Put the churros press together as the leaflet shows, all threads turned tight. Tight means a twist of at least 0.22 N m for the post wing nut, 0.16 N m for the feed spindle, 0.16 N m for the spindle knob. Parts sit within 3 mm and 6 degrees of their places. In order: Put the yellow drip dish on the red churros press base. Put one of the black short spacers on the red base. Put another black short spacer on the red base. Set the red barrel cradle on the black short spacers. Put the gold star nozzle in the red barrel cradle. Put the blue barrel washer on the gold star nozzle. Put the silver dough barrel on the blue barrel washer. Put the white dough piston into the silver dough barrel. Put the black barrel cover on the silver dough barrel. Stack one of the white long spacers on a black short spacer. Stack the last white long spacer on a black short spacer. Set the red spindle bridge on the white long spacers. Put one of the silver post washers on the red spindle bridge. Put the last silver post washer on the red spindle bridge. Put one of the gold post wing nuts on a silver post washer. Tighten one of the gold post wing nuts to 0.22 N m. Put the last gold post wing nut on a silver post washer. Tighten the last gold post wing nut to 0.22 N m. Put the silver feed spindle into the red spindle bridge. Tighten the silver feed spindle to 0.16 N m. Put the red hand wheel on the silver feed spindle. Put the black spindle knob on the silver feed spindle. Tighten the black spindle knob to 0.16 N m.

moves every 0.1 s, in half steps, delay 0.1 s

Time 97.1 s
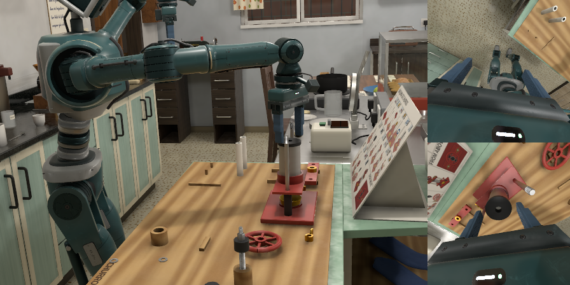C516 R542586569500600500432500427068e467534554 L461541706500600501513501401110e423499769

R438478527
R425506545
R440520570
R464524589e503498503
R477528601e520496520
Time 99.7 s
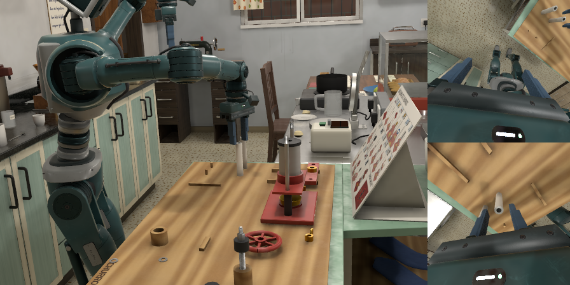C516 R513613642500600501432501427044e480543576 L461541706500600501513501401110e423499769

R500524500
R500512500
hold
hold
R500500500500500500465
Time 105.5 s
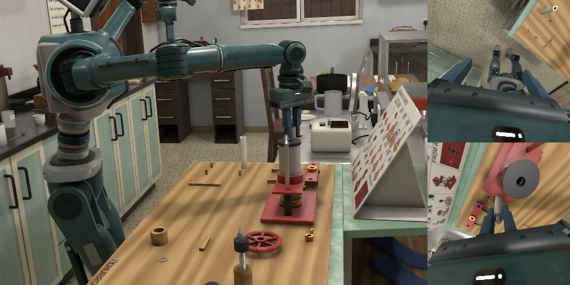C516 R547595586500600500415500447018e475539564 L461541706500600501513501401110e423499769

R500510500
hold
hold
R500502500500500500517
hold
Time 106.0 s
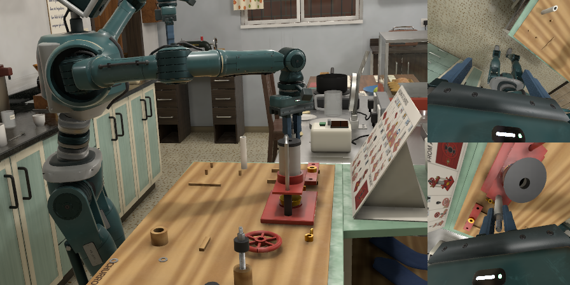C516 R547597586500600500415501447021e475539564 L461541706500600501513501401110e423499769

hold
hold
hold
hold
R500476500
R500450500
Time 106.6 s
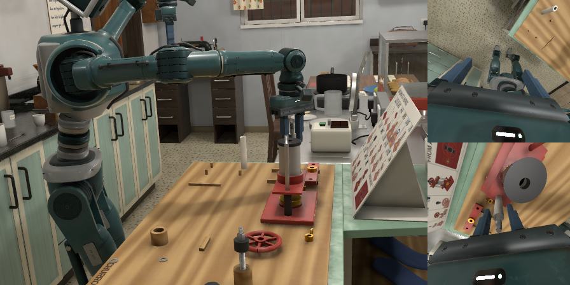C516 R547595586500600500415500447035e475538564 L461541706500600501513501401110e423499769

R499432502500504500500
R496432509500508500509
R486462542500512500500
R472496577500516500500
R465516594500518500500
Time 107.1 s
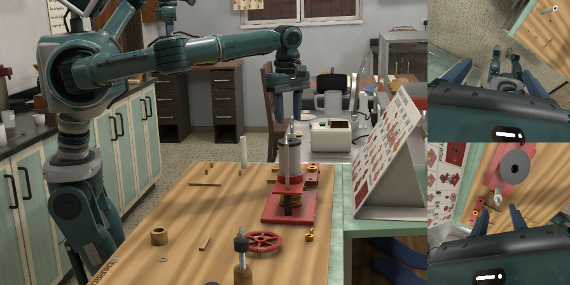C516 R543584595501600500411501455044e474533565 L461541706500600501513501401110e423499769

R464522596500518500500
R464524596500516500500e511494520
R465524598502516501500
R464522596502518501500
R464524596500518500500
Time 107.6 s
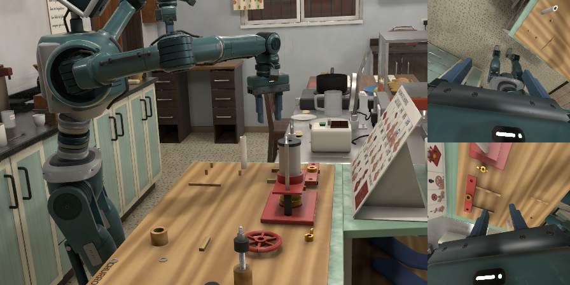C516 R533590621501600500405501470044e477533570 L461541706500600501513501401110e423499769

R465524594500516500500
R463524597502516501500
R463522597502516501500
R466524595500518500500
R465530592500518500500
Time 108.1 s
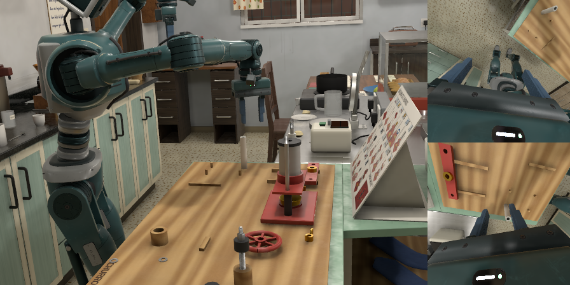C516 R522596647500600500401500486044e482534584 L461541706500600501513501401110e423499769

R470534583500516500500
R480538555500514500500
R491540525502510501500e504512520
R497526507
R500508500
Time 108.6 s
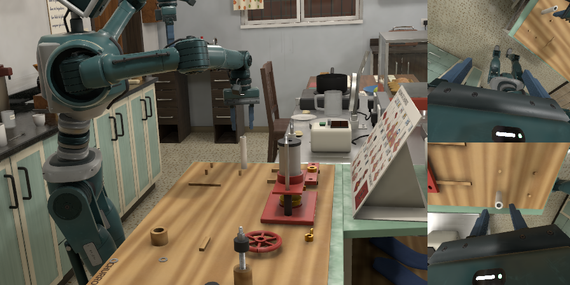C516 R517605659500600500400500497044e484538593 L461541706500600501513501401110e423499769

hold
hold
R500500500
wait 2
R500518500
R501534498
R501542498500502500500
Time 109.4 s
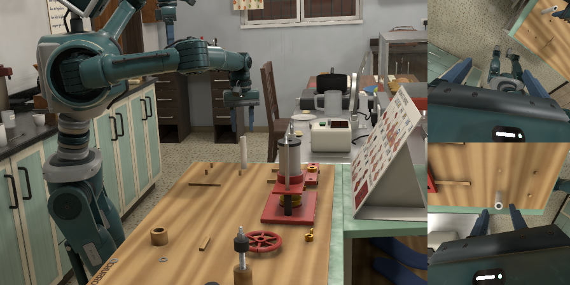C516 R517608659500600500400500496044e484540593 L461541706500600501513501401110e423499769

R500542500
R498534499
R500522500
R500512500
hold
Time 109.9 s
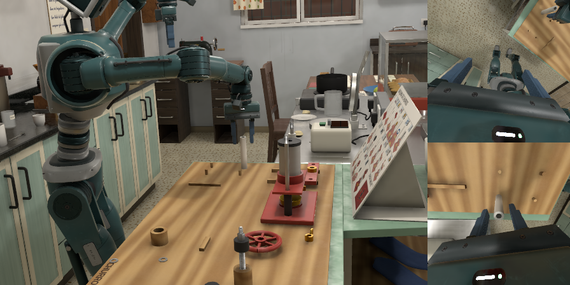C516 R517617659500600500400500497044e484544594 L461541706500600501513501401110e423499769

hold
R500500500500500500465
hold
hold
hold
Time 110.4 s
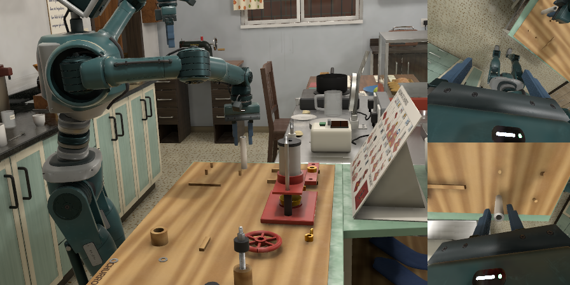C516 R517617659500600500400500497026e484544594 L461541706500600501513501401110e423499769

hold
hold
hold
hold
R500474500
R500448500
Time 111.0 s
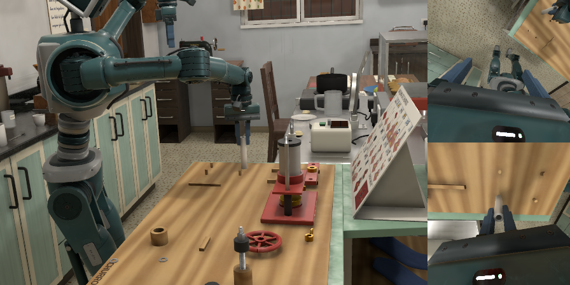C516 R517615659500600500400500497018e484543593 L461541706500600501513501401110e423499769

R500432500
R501430494
R506432468500504500500
R511438437500506500500
R515446413500506500500
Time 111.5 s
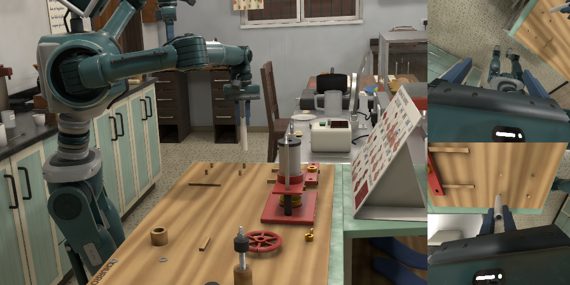C516 R518599654501600500400501499018e483535590 L461541706500600501513501401110e423499769

R516454404499506502500
R517458403499506502500
R517458403498506499500e470480439
R517458403498506499500e470480445
R517456403500508500500
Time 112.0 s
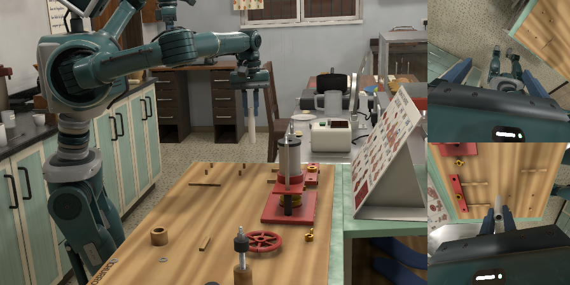C516 R524585625501600500400501505018e475529568 L461541706500600501513501401110e423499769

R516458404500508500500
R516460404500506500500
R517458403497506501500
R517458403497506501500
R518456401500506500500
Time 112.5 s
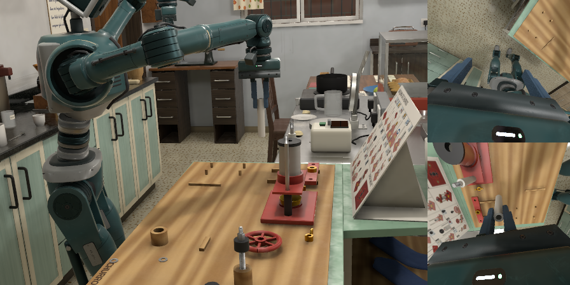C516 R529573599500600500401500512018e468527557 L461541706500600501513501401110e423499769

R517458403500506500500
R516458404498506499500
R517458403498506499500e488484492
R517458403500506500500e496482500
R518458405500506500500
